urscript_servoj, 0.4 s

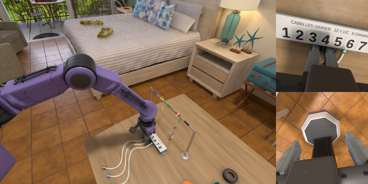R joints 144 19 46 127 -35 -60 89, 352 -68 186, 0 0 -100, 0 -100 0, 94. L joints 116 20 -14 75 19 -46 21, 533 461 17, 0 0 -100, 62 -79 0, 14. Torso joints 760. Base. Camera 561 -25 715, -11 77 -63, 99 15 1
servoj([2.5208, 0.3366, 0.8073, 2.2187, -0.6154, -1.0402, 1.5510]) # right
rq_move(0) # right
servoj([2.0192, 0.3418, -0.2451, 1.3118, 0.3322, -0.7964, 0.3649]) # left
rq_move(218) # left
set_torso([0.760])
set_base([0.000, 0.000, 0.0000])

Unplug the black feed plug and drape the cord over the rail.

servoj([2.0167, 0.3404, -0.2438, 1.3089, 0.3331, -0.7984, 0.3672]) # left
rq_move(255) # left
set_base([0.000, 0.000, -0.0005])
